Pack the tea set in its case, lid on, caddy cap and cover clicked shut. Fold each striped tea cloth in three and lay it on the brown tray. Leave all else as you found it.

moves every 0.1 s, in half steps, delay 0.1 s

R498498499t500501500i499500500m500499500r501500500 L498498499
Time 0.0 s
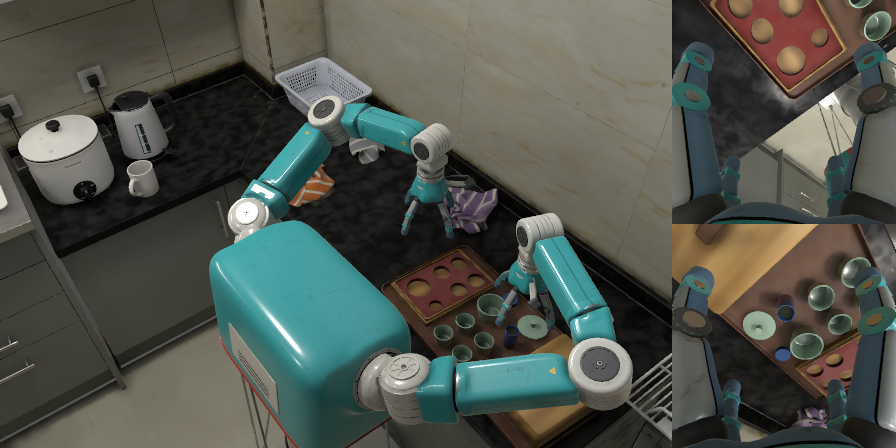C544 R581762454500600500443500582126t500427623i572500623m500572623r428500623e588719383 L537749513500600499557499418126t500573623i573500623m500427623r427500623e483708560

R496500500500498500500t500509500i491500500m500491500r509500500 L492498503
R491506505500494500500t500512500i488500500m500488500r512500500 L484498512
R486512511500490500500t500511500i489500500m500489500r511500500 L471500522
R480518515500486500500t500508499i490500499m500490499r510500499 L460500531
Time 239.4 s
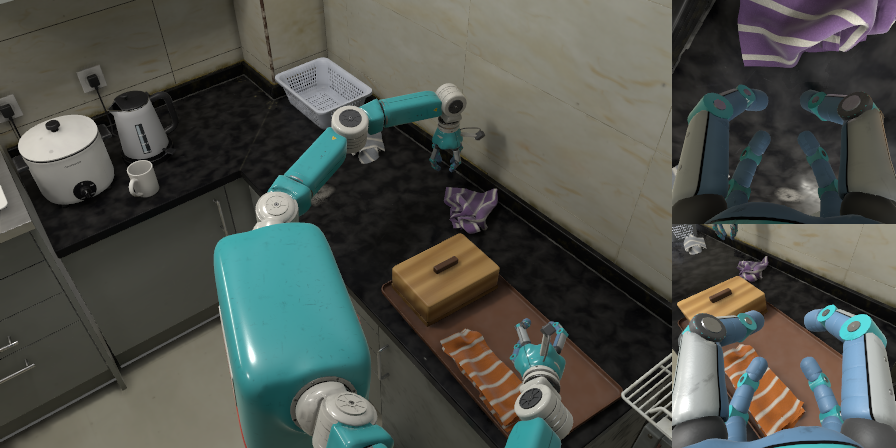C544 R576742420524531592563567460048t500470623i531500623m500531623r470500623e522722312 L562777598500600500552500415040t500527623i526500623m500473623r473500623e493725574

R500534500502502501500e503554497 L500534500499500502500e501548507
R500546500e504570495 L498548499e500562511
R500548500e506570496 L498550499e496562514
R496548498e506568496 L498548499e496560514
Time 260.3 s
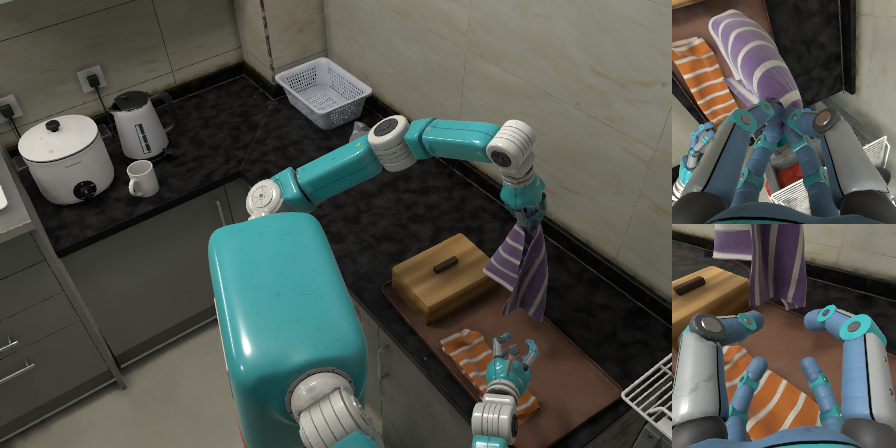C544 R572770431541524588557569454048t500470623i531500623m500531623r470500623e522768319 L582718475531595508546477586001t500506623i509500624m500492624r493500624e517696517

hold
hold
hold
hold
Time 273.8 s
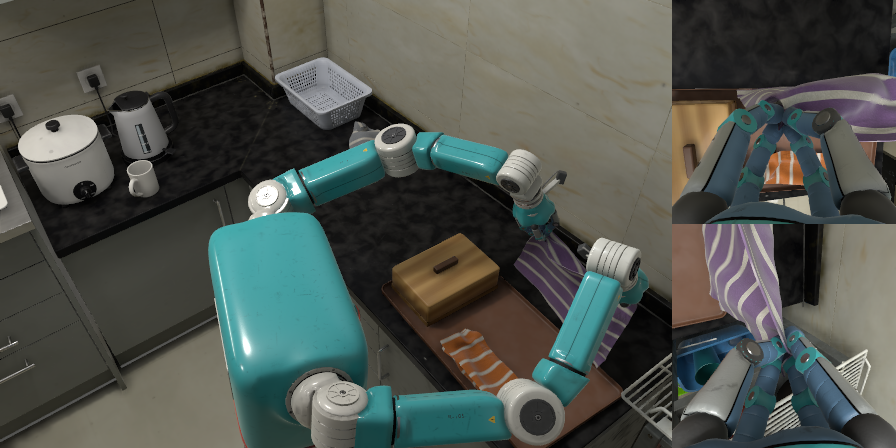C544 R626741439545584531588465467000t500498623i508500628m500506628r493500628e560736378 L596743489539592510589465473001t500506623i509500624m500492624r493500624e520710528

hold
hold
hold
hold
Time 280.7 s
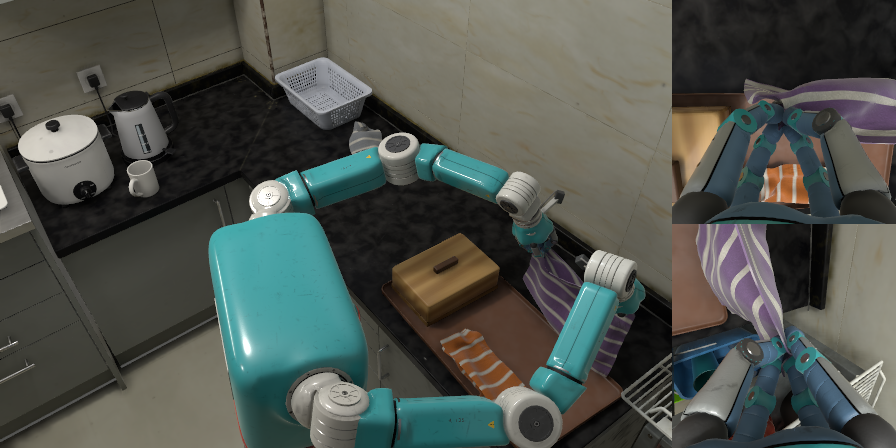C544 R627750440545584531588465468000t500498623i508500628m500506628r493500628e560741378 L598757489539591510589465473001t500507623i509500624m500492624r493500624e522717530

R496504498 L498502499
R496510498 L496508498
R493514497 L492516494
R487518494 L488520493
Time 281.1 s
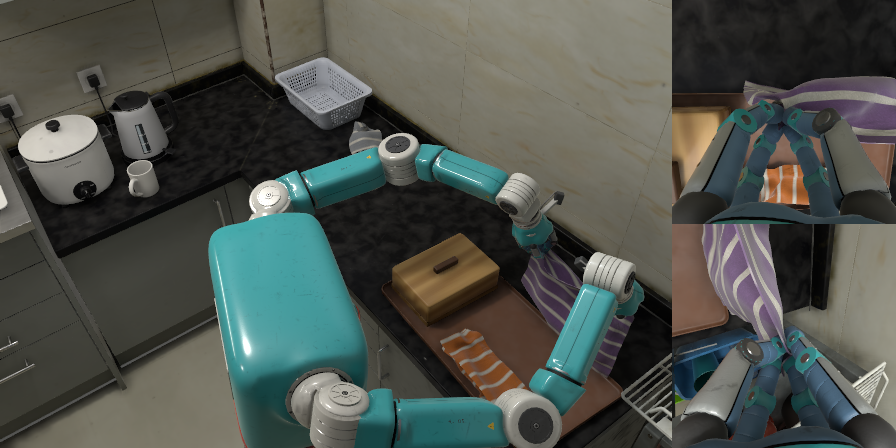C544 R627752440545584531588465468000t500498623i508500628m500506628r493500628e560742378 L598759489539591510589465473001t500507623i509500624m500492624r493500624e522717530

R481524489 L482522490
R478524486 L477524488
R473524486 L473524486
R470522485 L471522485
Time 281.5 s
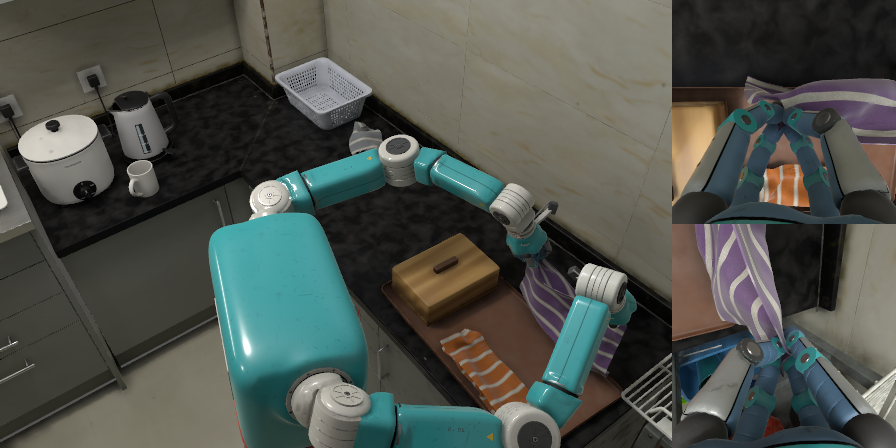C544 R623757438545584531588465468000t500498623i508500628m500506628r493500628e559747373 L595764487539591511589465473001t500507623i509500624m500492624r493500624e521720532

R470522483499500502500 L470522485499502502500
R470520483 L470522483498502504500
R471520485498500504500e492516473 L470522483498500505500
R472522483498500505500 L470520483499500506500
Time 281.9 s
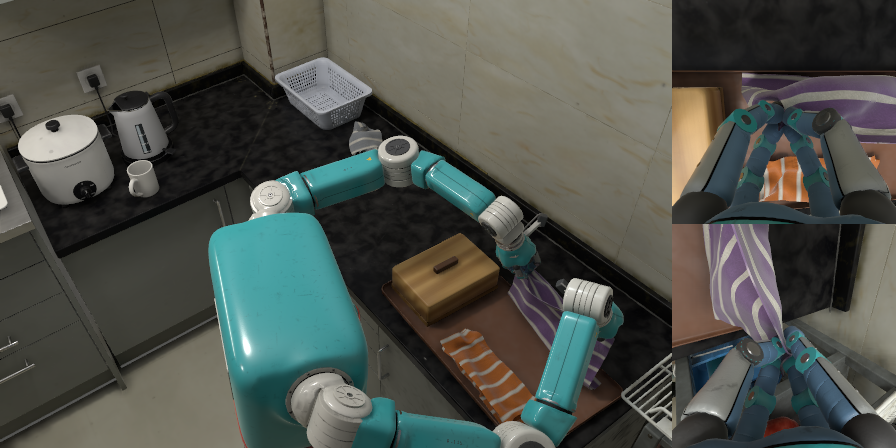C544 R617763435544584530588465468000t500498623i508500628m500506628r493500628e557753368 L589770484538592510590465472001t500507623i509500624m500492624r493500624e521722534

R470522483 L470520483499500506500
R470522485497498503500 L472522483498500505500
R472520483496498505500 L471522485498500505500
R471520485496500505500 L471520485
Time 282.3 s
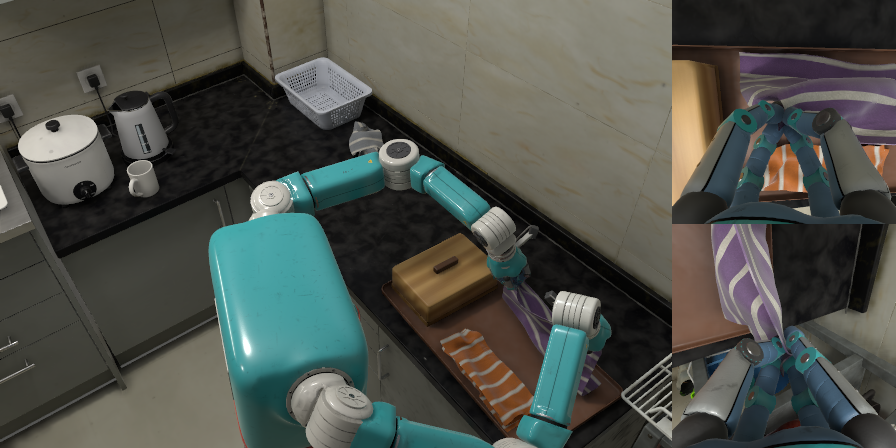C544 R611768431542586529589467468000t500498623i508500628m500506628r493500628e555757362 L582775480534594509591469473001t500507623i509500624m500492624r493500624e521725534

R473518486498500504500 L474518484500500504500
R477514488498500504500 L478514486499500506500
R485510489 L482510490
R490506493 L489506495
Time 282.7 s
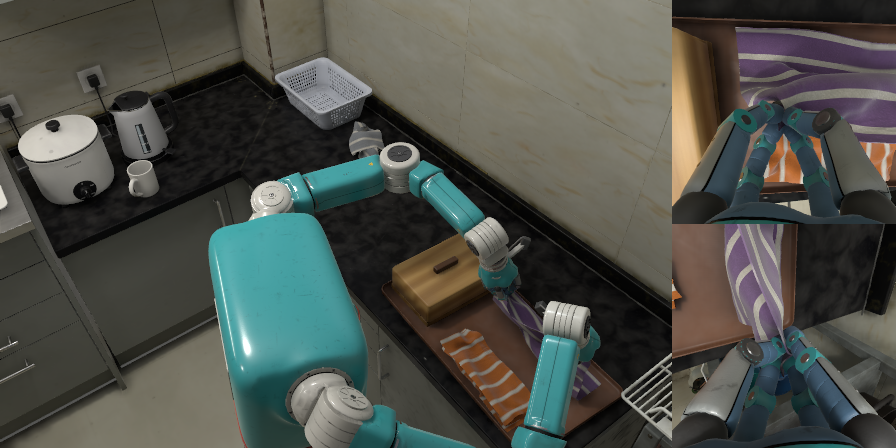C544 R606773428539588527590469469000t500498623i508500628m500506628r493500628e553760359 L577780477531595508592473473001t500507623i509500624m500492624r493500624e522727534

R493502497 L495502498
hold
hold
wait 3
R503500503 L503500503
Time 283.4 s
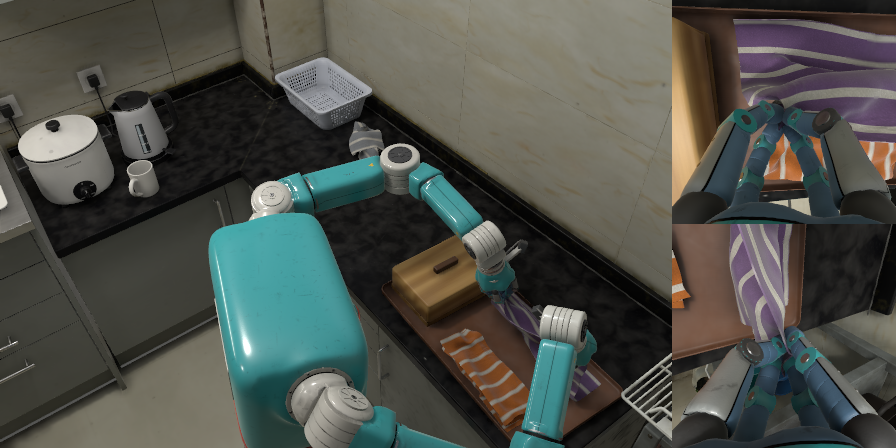C544 R604774428539588527590470469000t500498623i508500628m500506628r493500628e552761358 L576781476530595508592473473001t500507623i509500624m500492624r493500624e522728534

R508506506 L508504506
R514512508 L513510510
R518514510501500498500 L519514512501500498500
R522516514502500496500 L524516515500502496500
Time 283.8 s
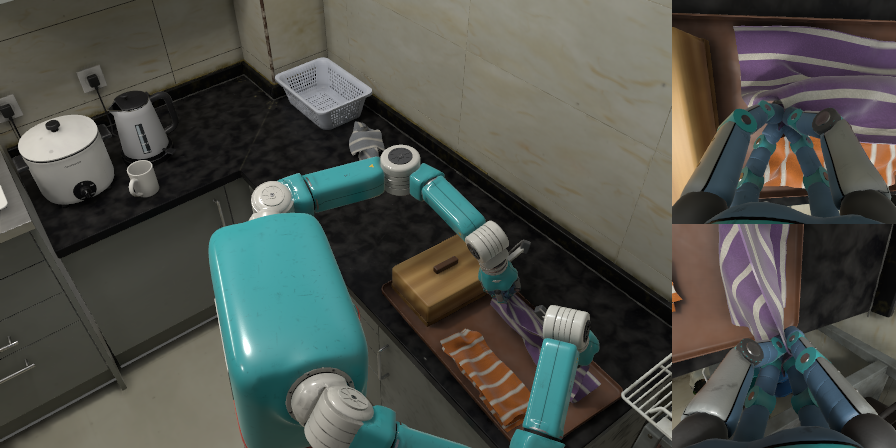C544 R607776429539588527590470469000t500498623i508500628m500506628r493500628e553762359 L578783478530595508592473473001t500507623i509500624m500492624r493500624e522729534

R524518515 L526518516500502496500
R526520516502500496500 L528518517502500496500
R526520516 L529518515502500496500
R524520515502500496500 L527518514502500496500
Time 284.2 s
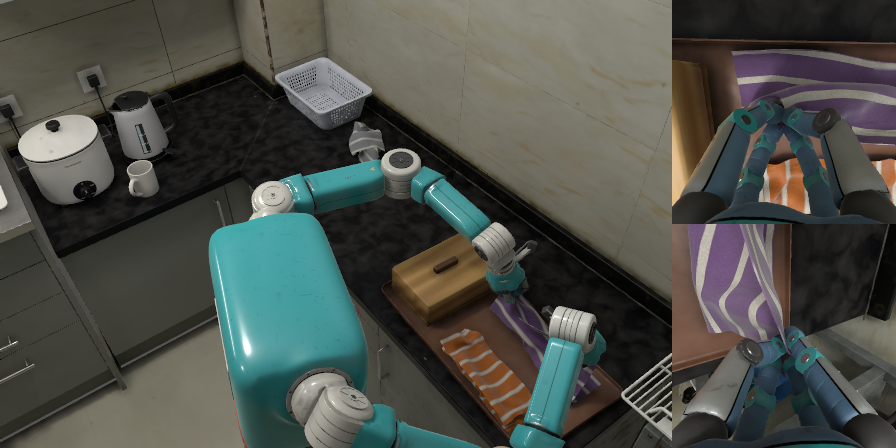C544 R613781432541587528589468468000t500498623i508500628m500506628r493500628e553763362 L585787482533594509592470473001t500507623i509500624m500492624r493500624e522731534

R526520516 L525518518502500496500
R526520516503500497500 L527518518500500496500
R526518516 L528518517500500496500
R524520515502498496500 L528518517502500495500
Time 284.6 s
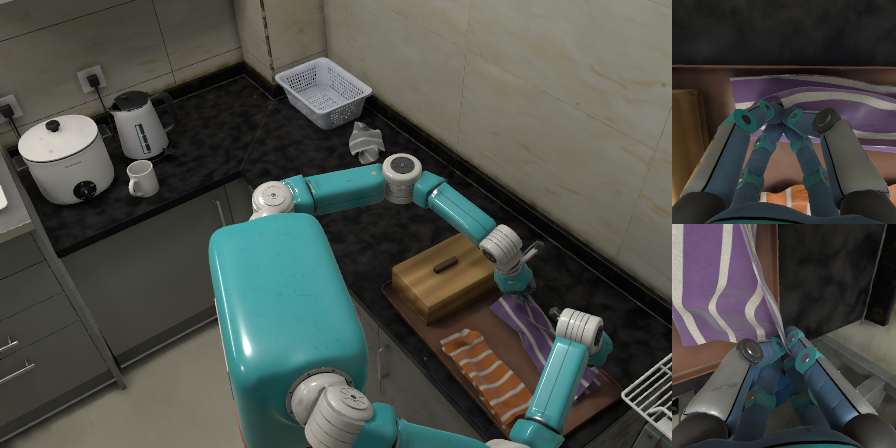C544 R619786436543586529589467468000t500498623i508500628m500506628r493500628e553764367 L591792485536593509591468473001t500507623i509500624m500492624r493500624e522734533

R524520515 L526518516
R522518514501500498500 L524518515502502496500
R520514513502500496500 L520514513
R516510509 L516510509500500496500
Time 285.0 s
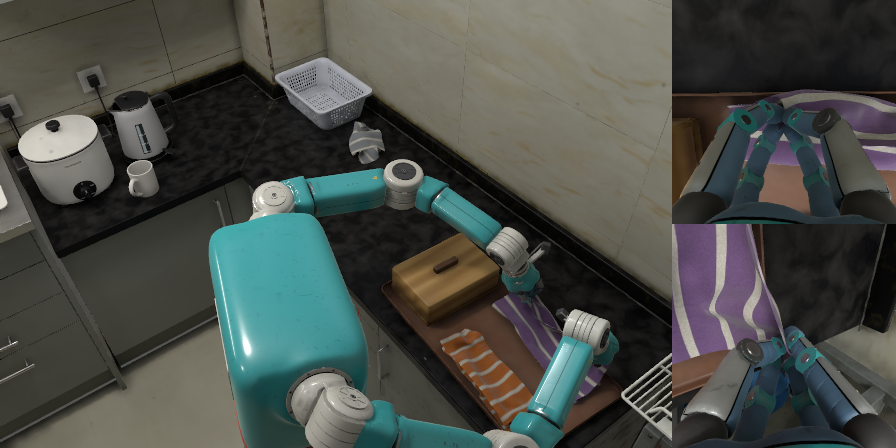C544 R625791439544585530588466468000t500498623i508500628m500506628r493500628e554764371 L597797489538592510590466472001t500507623i509500624m500492624r493500624e522737531

R511506505 L511506505
L505500502
hold
R498496499 L498496499
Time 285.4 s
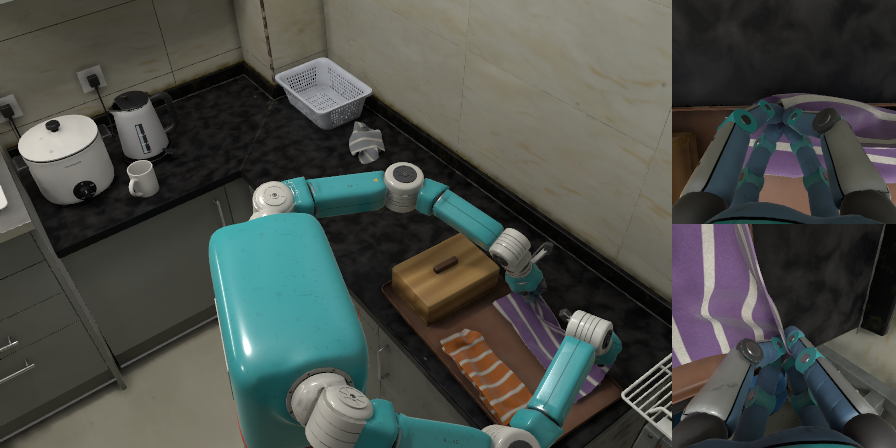C544 R627793440545584531588465468000t500498623i508500628m500506628r493500628e554764374 L599798490540591510589464472001t500507623i509500624m500492624r493500624e523739530

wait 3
R495500498501500498500 L496498498501500503500
R489504495 L495502498499500506500
R484510491503502497500 L492504494497502507500
R479514489504502495500 L489506495496502509500
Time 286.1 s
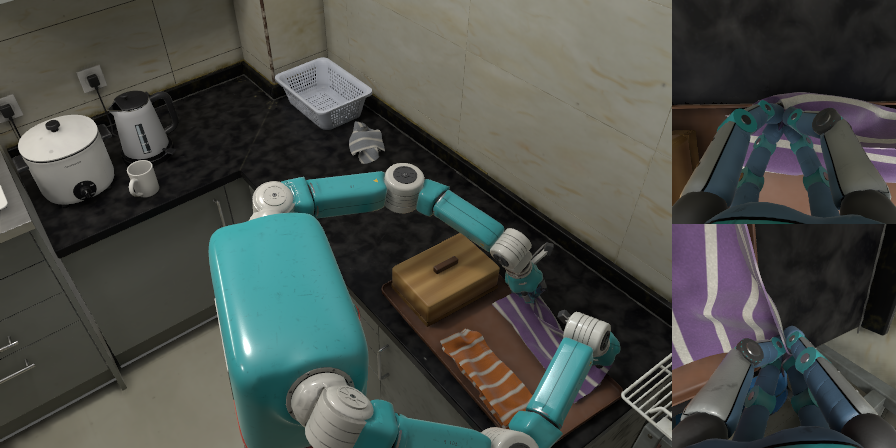C544 R626794440545584531588464468000t500498623i508500628m500506628r493500628e553766373 L599799489538592510590466473001t500507623i509500624m500492624r493500624e523739529

R478516486503500493500 L487508494497502512500
R476516485503500493500 L486508492497502512500
R474516484505502493500 L486506492497502512500
R474514484504502491500 L486506492496502514500
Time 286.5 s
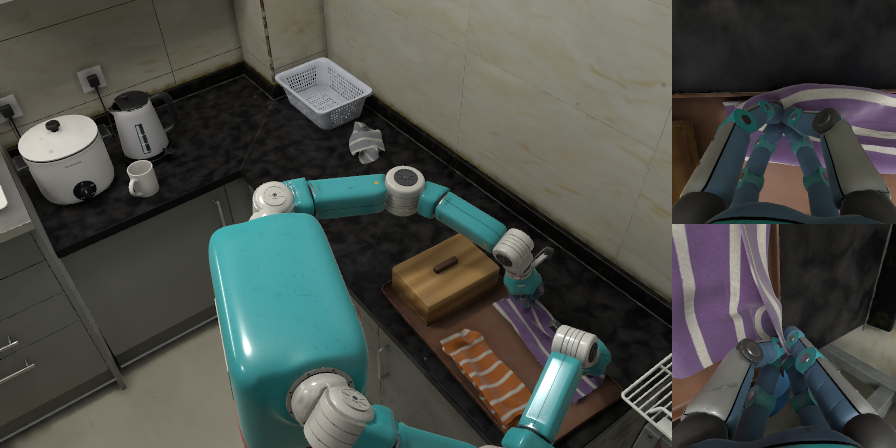C544 R622798437549581532586461466000t500498623i508500628m500506628r493500628e550771366 L596801488530595507592473472001t500507623i509500624m500492624r493500624e523740528

R474512484504502491500 L486504492494502513500
R471512485506502492500e478520466 L484504491495502511500
R470510485506502492500 L484502491497502512500
R471508485504502491500 L484500491498502510500
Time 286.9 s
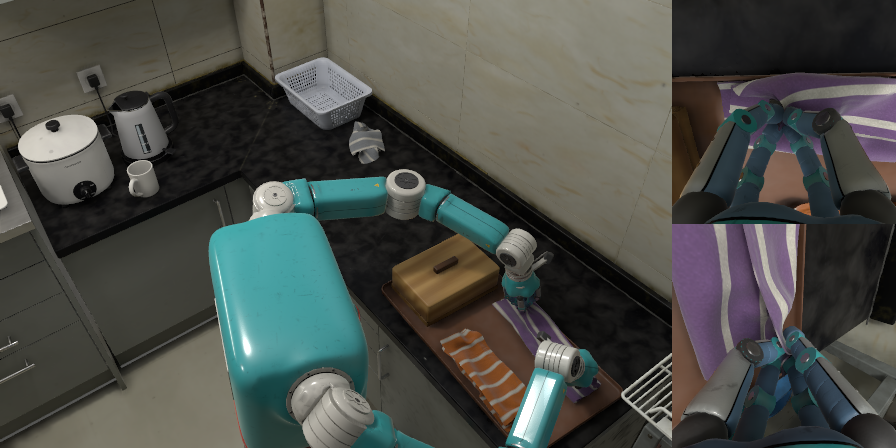C544 R616801434555576534583457463000t500498623i508500628m500506628r493500628e545777359 L593803486521598503594481472001t500506623i509500624m500492624r493500624e523741526

R473508486503502493500 L484500491498502510500
R477504488502500495500 L487500494497500507500
R482502490502500495500 L489500495498500505500
R487502494 L491498496498502504500
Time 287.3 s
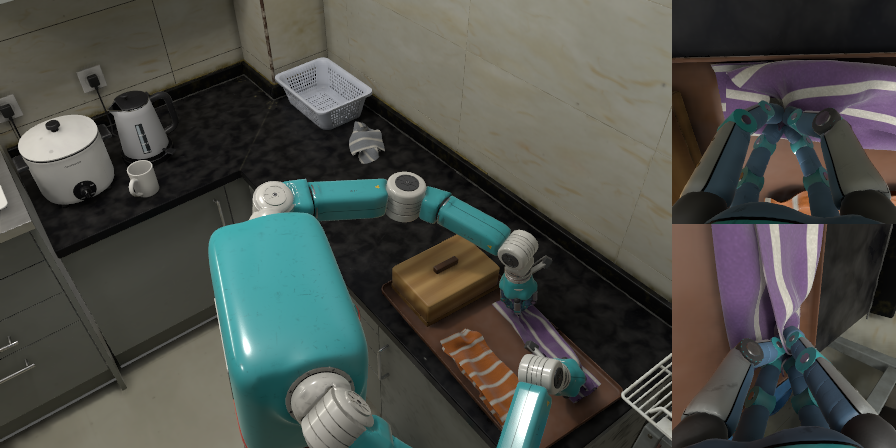C544 R611803431559572536580454461000t500498623i508500628m500506628r493500628e540781354 L590804485514599501595487471001t500506623i509500624m500492624r493500624e523742525

R493500497
hold
R498496499501500498500 L498498499
hold
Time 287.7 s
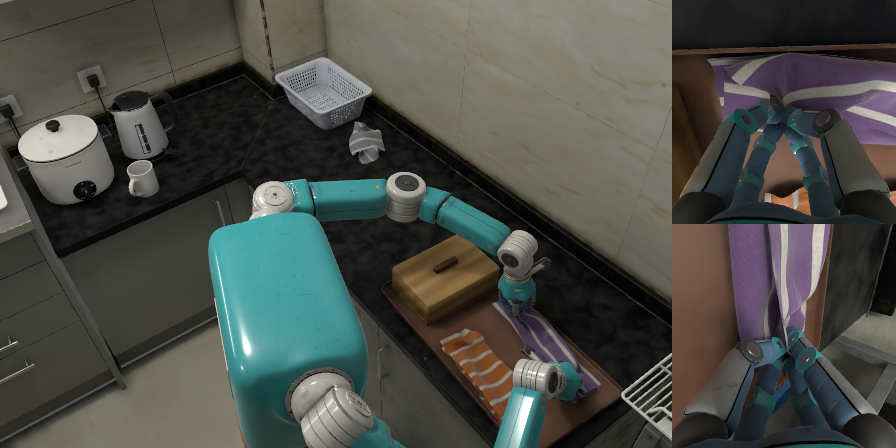C544 R609804430560571536579453461000t500498623i508500628m500506628r493500628e538782352 L589804484513599500595488471001t500506623i509500624m500492624r493500624e523742525

hold
hold
hold
L496500498500500504500
R498498499 L496504498499500506500
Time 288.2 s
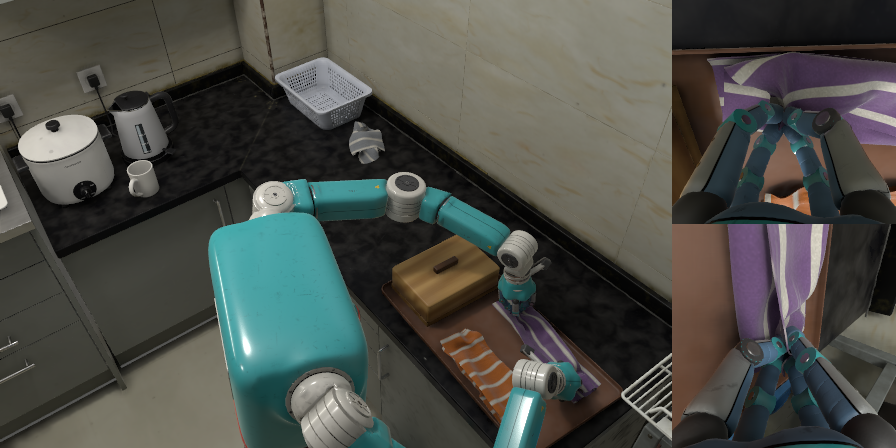C544 R609804430561571536579452461000t500498623i508500628m500506628r493500628e538782352 L589804484512599500595489471001t500506623i509500624m500492624r493500624e523742525

R496500498 L495506496499500506500
R496502498 L495508498500500509500
R497500497 L495508498500500509500
R497500497 L495508498499500506500
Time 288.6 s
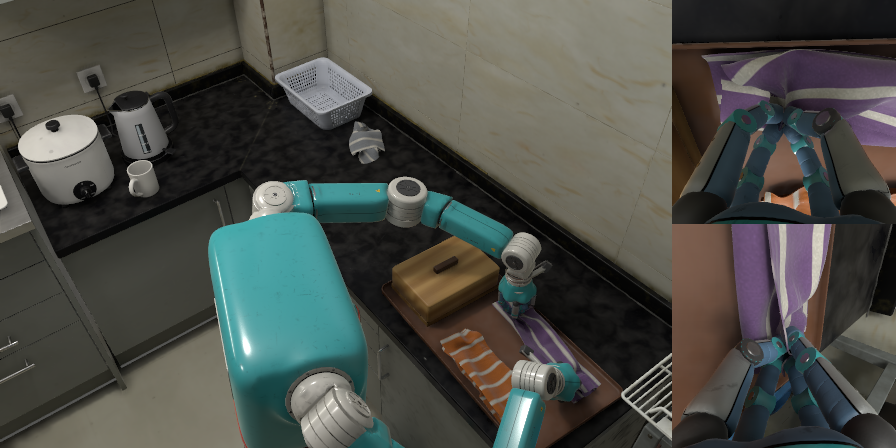C544 R609804430561571536579452461000t500498623i508500628m500506628r493500628e538782352 L589806483506600500595494471001t500507623i509500624m500492624r493500624e524743521

L496506500
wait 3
Rt500533468i445500438m500446438r555500439
Rt500528473i448500447m500449447r552500446 Lt500472475i460500458m500540458r537500459
Rt500512488i465500472m500467472r535500471 Lt500491490i479500482m500521482r518500483
Rt500492499i491500490m500492490r510500489 Lt500513499i508500497m500491497r489500497
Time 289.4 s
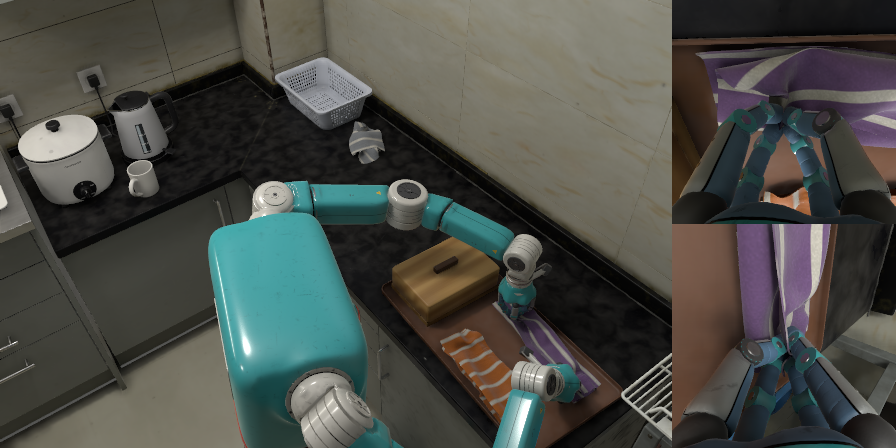C544 R609805430561571536579452461000t500498623i508500628m500506628r493500628e538783351 L588807483504600500596496471001t500507623i509500624m500492624r493500623e524744520

Rt500485501i510500496m500511496r490500496 Lt500520501i518500500m500481500r480500500
Rt500483502i510500494m500513494r488500494 L497498501t500522502i520500501m500479501r478500501
Rt500484503i511500494m500513495r488500494 Lt500513502i516500502m500484502r484500502
Rt500494501i506500498m500508499r493500498 Lt500504501i506500501m500492501r494500501
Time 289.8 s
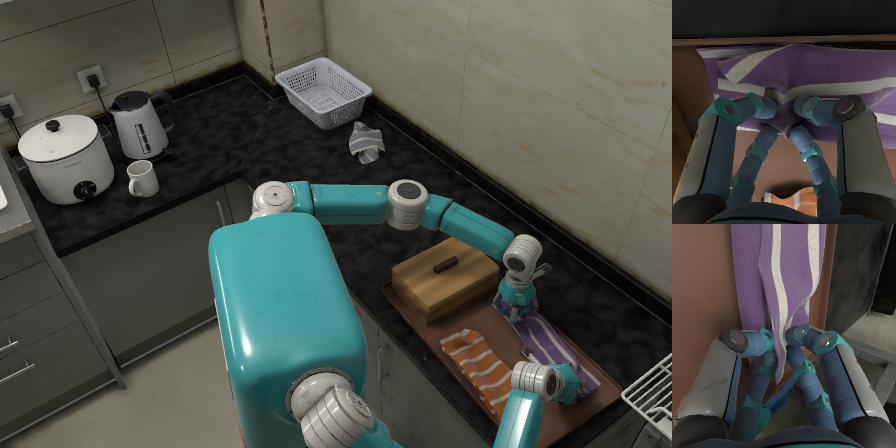C544 R609805430561571536579452461012t500486622i512500623m500512623r488500623e538783351 L588807483504600500596496471032t500524623i521500623m500479622r479500622e524744520

Rt500500501i502500501m500502501r498500501 Lt500499500i501500500
Rt500510496i490500497m500490497r510500497 Lt500495499i493500498m500506499r506500499
Rt500522487i472500484m500473484r527500484 L496496500t500490496i485500494m500515495r514500495
Rt500530478i462500468m500463469r538500469 L491496500t500487495i481500492m500520492r518500492
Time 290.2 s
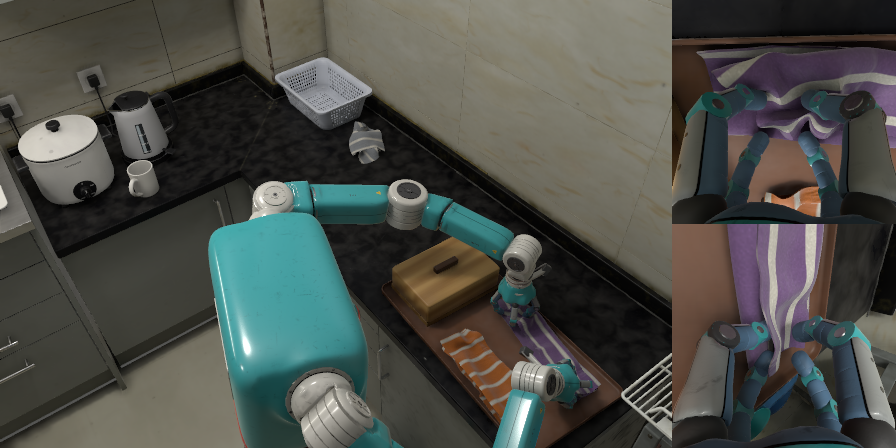C544 R609805430561571536579452461021t500483623i517500621m500517621r483500621e538783351 L588807483504600500596496471041t500527623i526500623m500473623r473500623e524744520

Rt500520485i473500478m500473478r527500478 L490498502t500492497i488500496m500512496r511500496
Rt500515491i479500485m500478485r522500485 L492498503t500507503i511500504m500490504r490500504
Rt500512493i482500488m500482489r518500489 L493496501i516500506m500485506
Rt500510495i485500491m500484491r516500491 L491496500i515500505m500486504
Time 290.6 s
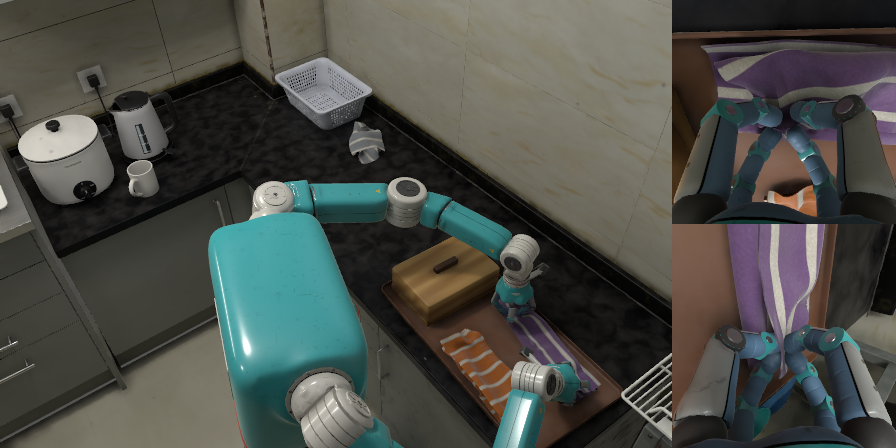C544 R609805430561571536579452461004t500492618i507500618m500509617r491500617e538783351 L586807484504600500596496471018t500518620i513500618m500486619r486500619e523744522

Rt500508496i488500493m500487493r513500493 L493498501i507500502
Rt500505498i492500496m500491496r509500496 L493498501i502500501m500498501
Rt500503499i495500498m500495498r506500498 L493496501t500501500
Rt500501500i498500500m500497500r503500500 L493496501
